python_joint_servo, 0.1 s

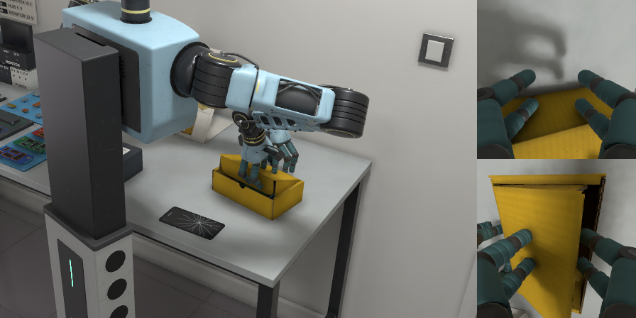R joints 75 48 -114 131 -142 71 93, 355 -134 96, 31 3 -95, -95 -7 -31, 47, tips 19 -33 130, 19 30 131, -19 30 131, -19 -33 130. L joints 60 -1 -87 52 -101 62 -35, 483 -92 45, -6 -32 -95, 10 -95 31, 44, tips 19 30 131, 19 -30 131, -19 -30 131, -19 30 131. Torso joints 791. Base. Camera -771 -1086 986, 64 59 -50, 70 -72 5
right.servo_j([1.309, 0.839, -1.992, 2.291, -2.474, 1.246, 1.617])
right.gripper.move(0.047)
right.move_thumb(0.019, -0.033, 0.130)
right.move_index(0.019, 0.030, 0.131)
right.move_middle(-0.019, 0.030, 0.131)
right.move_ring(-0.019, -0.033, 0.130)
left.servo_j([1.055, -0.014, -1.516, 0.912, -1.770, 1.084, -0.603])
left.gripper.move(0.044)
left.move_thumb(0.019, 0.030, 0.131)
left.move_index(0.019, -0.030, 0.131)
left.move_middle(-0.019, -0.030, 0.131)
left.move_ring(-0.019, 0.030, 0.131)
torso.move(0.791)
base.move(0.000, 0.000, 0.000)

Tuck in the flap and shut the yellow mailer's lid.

right.servo_j([1.308, 0.839, -1.992, 2.290, -2.468, 1.245, 1.614])
right.gripper.move(0.032)
right.move_thumb(0.019, -0.028, 0.131)
right.move_index(0.019, 0.024, 0.130)
right.move_middle(-0.019, 0.025, 0.130)
right.move_ring(-0.019, -0.026, 0.130)
left.move_middle(-0.019, -0.029, 0.131)
